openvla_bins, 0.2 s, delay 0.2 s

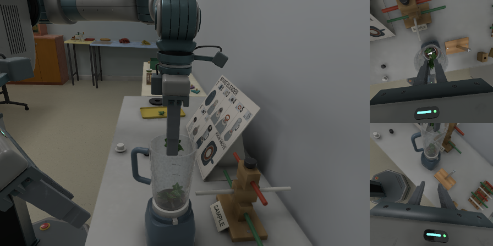R -172 127 363, 29 65 70, 73 32 -60, 44. L -28 51 531, -6 90 42, 8 43 -90, 20. Base. Camera 550, 6 -91 -42

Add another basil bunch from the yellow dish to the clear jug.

128 128 128 128 128 128 88 127 144 136 128 128 128 37 128 128 128
